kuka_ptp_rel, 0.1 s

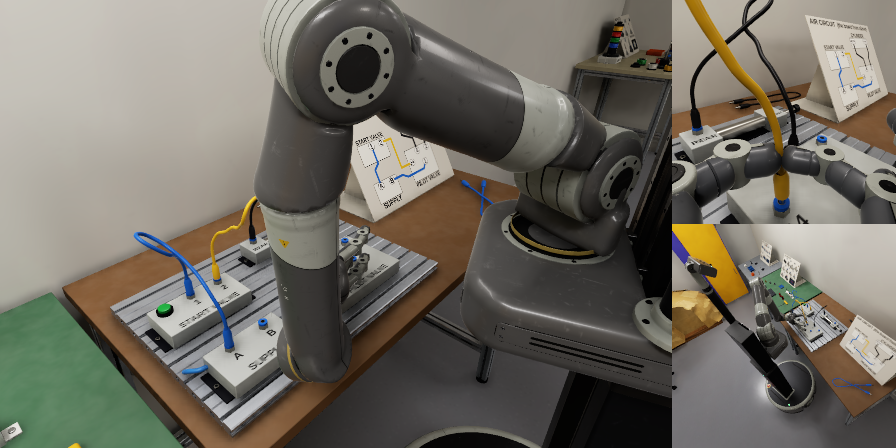R joints -51 58 -11 127 136 -91 119, 454 -23 126, 42 -90 -7, -91 -43 0, 0, tips 0 -14 157, 30 94 177, 0 7 159, -30 95 176. Torso joints 779. Base. Camera 137 617 590, 34 -80 -50, -92 -39 -1

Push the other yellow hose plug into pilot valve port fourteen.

PTP_REL {A1 0.03, A2 0.17, A3 -0.02, A4 0.03, A5 -0.11, A6 0.13, A7 0.12}
